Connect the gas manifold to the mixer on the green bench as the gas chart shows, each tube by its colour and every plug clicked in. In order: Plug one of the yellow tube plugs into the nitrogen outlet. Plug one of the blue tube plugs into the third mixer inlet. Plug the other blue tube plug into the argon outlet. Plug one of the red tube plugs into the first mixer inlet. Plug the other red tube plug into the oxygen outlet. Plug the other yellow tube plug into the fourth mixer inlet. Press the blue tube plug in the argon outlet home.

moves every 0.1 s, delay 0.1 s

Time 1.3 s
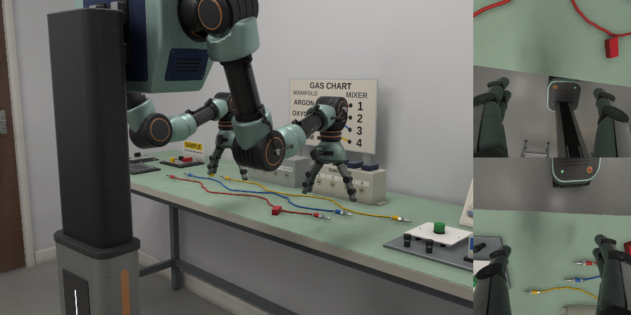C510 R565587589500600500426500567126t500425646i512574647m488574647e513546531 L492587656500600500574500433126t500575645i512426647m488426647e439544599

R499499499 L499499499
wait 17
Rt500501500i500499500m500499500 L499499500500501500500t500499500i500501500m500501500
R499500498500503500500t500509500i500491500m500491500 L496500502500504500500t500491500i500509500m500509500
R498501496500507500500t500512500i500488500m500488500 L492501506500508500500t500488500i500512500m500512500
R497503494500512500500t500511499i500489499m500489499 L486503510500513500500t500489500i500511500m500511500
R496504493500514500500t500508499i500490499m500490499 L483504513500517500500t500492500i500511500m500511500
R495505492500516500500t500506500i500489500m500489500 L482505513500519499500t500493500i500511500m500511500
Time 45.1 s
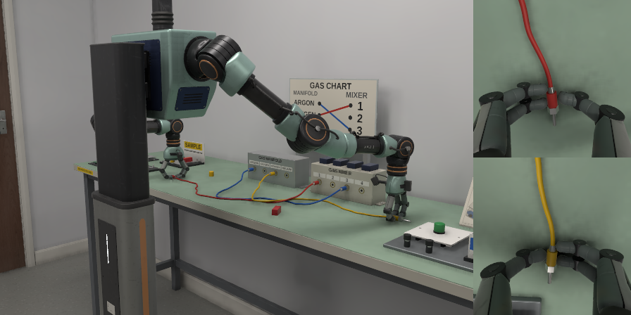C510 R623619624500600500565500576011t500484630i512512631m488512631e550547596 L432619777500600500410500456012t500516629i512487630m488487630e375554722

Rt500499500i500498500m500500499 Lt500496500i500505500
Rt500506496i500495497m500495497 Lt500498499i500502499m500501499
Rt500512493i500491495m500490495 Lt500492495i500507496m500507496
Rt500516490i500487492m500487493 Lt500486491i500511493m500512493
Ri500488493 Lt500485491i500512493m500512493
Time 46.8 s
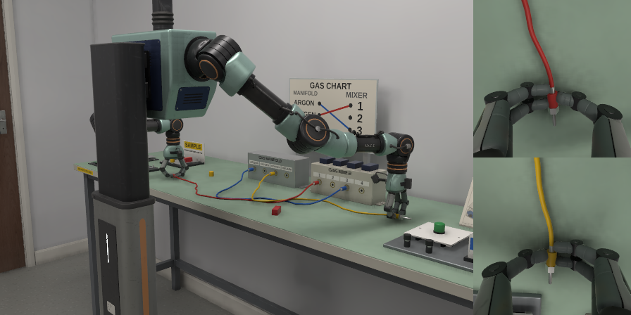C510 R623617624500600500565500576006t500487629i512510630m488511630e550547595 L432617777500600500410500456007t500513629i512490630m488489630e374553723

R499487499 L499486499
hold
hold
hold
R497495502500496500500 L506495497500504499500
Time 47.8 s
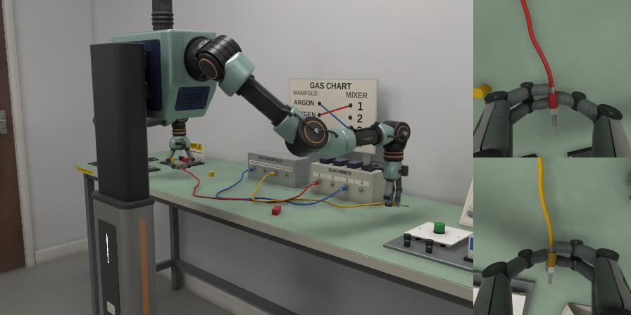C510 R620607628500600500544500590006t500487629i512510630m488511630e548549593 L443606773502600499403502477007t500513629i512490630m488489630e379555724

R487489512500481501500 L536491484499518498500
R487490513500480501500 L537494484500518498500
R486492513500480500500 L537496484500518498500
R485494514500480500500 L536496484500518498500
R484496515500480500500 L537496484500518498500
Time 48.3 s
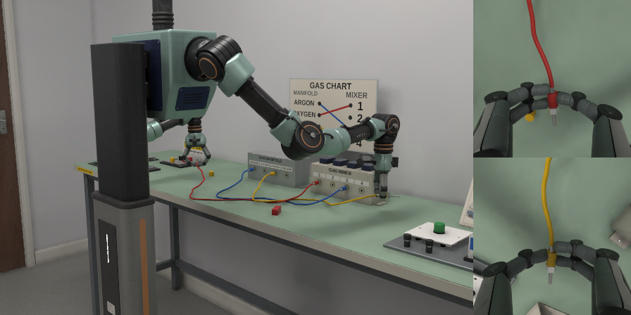C510 R614603634500600500511500599006t500487629i512510630m488511630e545552594 L462603765505600497401505509007t500513629i512490630m488489630e399565717

R484496515500480501500 L537496484500518498500
R484496515500481501500 L536497484499518498500
R484496515500481501500 L537496484499518498500
R485496515501481500500 L536496484500518498500
R484496516500480500500 L537496484500518498500
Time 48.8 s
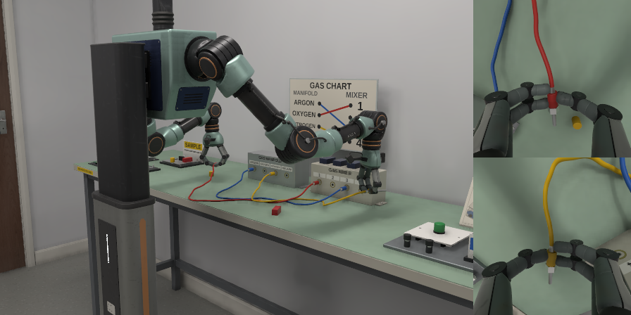C510 R606602643499600500476500597006t500487629i512510630m488511630e541555598 L481602757507600494409509540007t500513629i512490630m488489630e421568709

R484496515500480500500 L536497484500518498500
R484496516500480500500 L537496484500518497500
R484496515500481500500 L536496484500518497500
R485496515500481500500 L536496484500518498500
R486499515500480501500 L535498485500518498500
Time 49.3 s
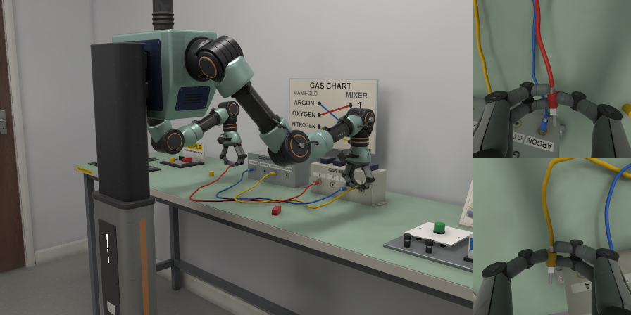C510 R598600651500600500444500583006t500487629i512510630m488511630e537558603 L500600749508599491426512567007t500513629i512490630m488489630e439565702

R488501514500481501500 L534501488500517498500
R491506514500484500500 L528508493500513498500
R494511514500488500500 L523514497500509498500
R499518512500494500500 L515520502500504499500
R502521511 L510520504
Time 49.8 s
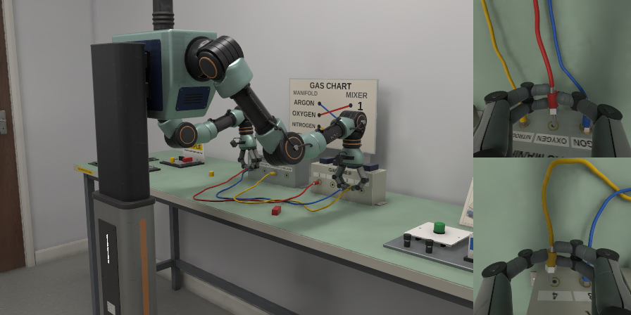C510 R595605658499600499426500567006t500487629i512510630m488511630e534559609 L515606746508599489442514580007t500513629i512490630m488489630e449560702

R502514506 L505513504
R501504502 L501504502
hold
hold
hold
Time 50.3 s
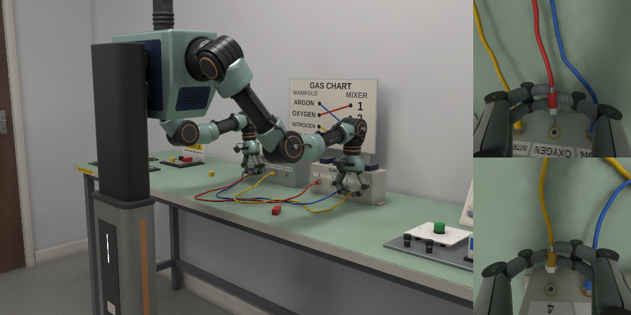C510 R596609659499600499426500567006t500487629i512510630m488511630e534558611 L516610747509599489442514580007t500513629i512490630m488489630e450559703

hold
hold
hold
L498499500
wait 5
R500499502 L502499501
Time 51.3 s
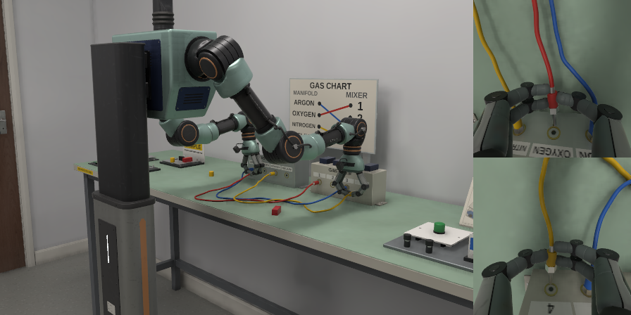C510 R596609659499600499426500567006t500487629i512510630m488511630e534558611 L516610747509599489442514580007t500513629i512490630m488489630e449559703

R502499505 L505498503
R503499506 L505498504
R504499504 L504498504
R504499503500500499500 L503499504
R504498504 L505498505
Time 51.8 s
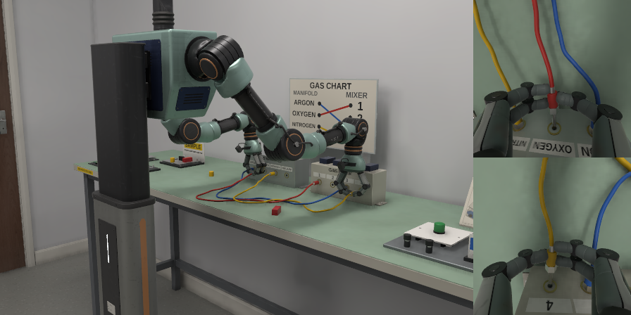C510 R598610662499600499426500567006t500487629i512510630m488511630e535557613 L519610749509599489442514580007t500513629i512490630m488489630e452557705

R505498506 L506499506
R506499506 L506499506
R506499507 L506499506
R506499507 L506499506
R507498507 L507498507
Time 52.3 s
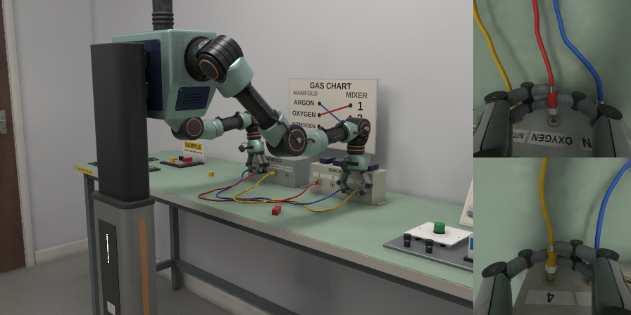C510 R601609664500600499426500567006t500487629i512510630m488511630e538553617 L522610751508599489442514580007t500513629i512490630m488489630e454554708

R508499508 L508498508
R507499508 L507499507
R508498509 L508499508
R510499509 L509499509
R511499510 L510499510
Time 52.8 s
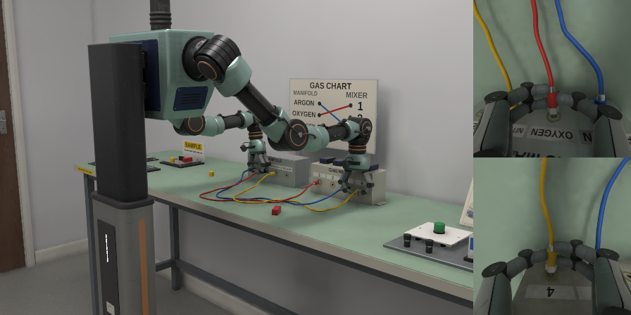C510 R603609666500600499426500567006t500487628i512510630m488511630e540550620 L523609753508599489442514580007t500513629i512490630m488489630e457550711

R508499509 L510499510
R507499507
L505499506
L505499505
R504499504 L503499504
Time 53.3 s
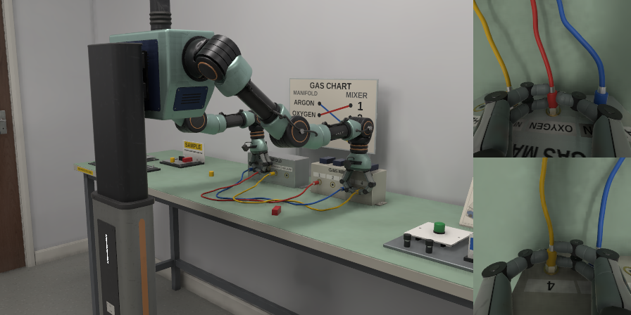C510 R604609667500600499426500567006t500487628i512510630m488511630e541548622 L525609754508599489442514580007t500513628i512490630m488489630e458548713

R501499502 L501499501
R499499500 L499499500
R498499499 L497499498
R498499499
R498499499
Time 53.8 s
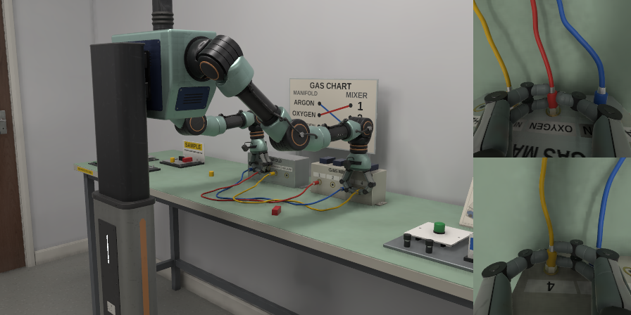C510 R604609667500600500426500567006t500487628i512510630m488511630e540551620 L525609754509599489442514580007t500513628i512490630m488489630e457551711

Lt500487493
hold
Rt500514492i500488494m500487494
Rt500506498i500496499m500496499 L498500499t500495498i500503499m500504499
R499499500t500489506i500514506m500513506 L499500500t500509504i500487506m500487506
Rt500478508i500524506m500522507 Lt500523508i500478507m500482506
R499499499t500477507i500526507m500522506 L499499500t500523508i500478506m500479506
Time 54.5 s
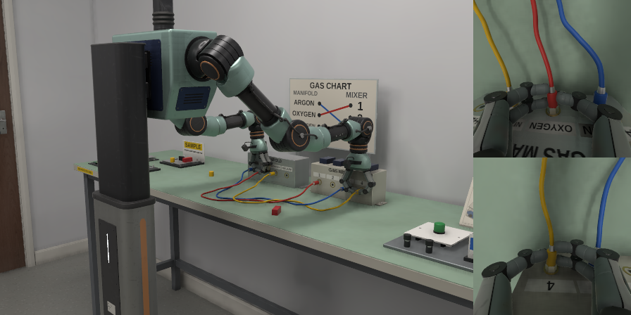C510 R604609667500600500426500567017t500482632i512516634m488516634e540551620 L524609754509599489442514580016t500517631i512484634m488484634e457550711

R499491496t500483503m500518503 L495490500t500518504i500482503m500482503
R498482491t500493501 L487481502t500514502
R495474485m500507501 L477473502501500498500t500512500m500494501
R492470480501500499500m500502500 L470471500503500496500t500510500
R490469473502500498500 L463470497505500494500t500501500
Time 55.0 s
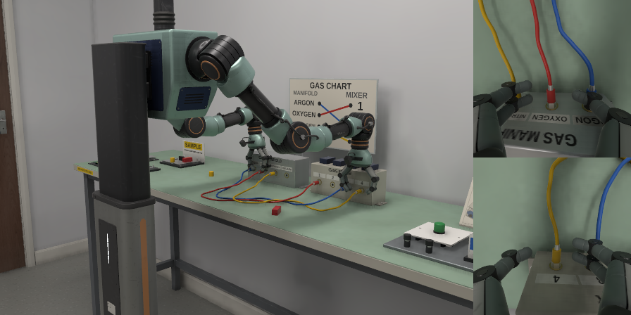C510 R603602663500600500426500567059t500462637i512537639m488538639e539554614 L519602754510599490442514580062t500542637i512462638m488463638e451556708

R488470467503500498500t500500499 L459471496506500494500t500496500
R487471464503500498500t500499500 L457471495507500493500t500496500
R487470464502500497500 L456471496507500492500
R486470464502500497500 L455471497507500492500
R486469464503500498500 L455472498507500493500
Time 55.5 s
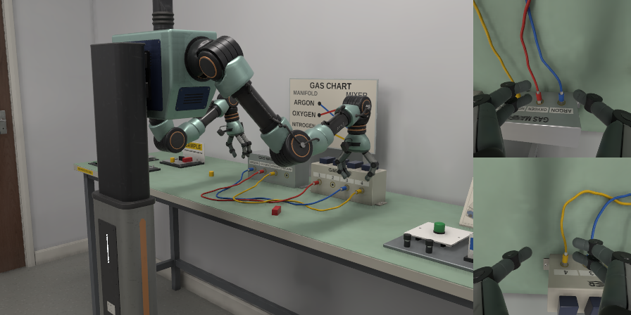C510 R598587646506600504426501567060t500461637i512538639m488538638e539557591 L499587753523597502444511582061t500540637i512462638m488462639e431567704

R486471465503500498500 L456472497506500493500
R487472466502500498500 L458473496506500493500
R489477472502500498500 L465477497505500494500
R492482479 L473483498504500495500
R495490489501500500500 L485490499
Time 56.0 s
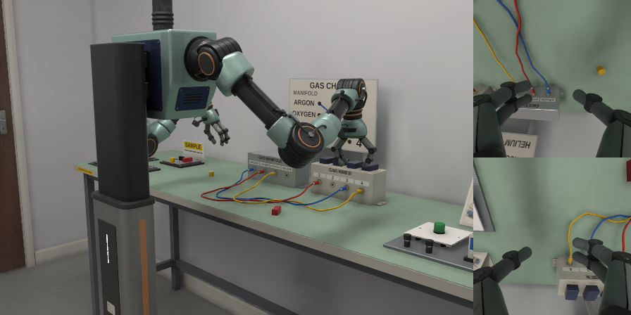C510 R592574630510599509426502567060t500461637i512538639m488538638e543546564 L479574752534593513444509583061t500540637i512462638m488462639e402567713

hold
hold
hold
hold
hold
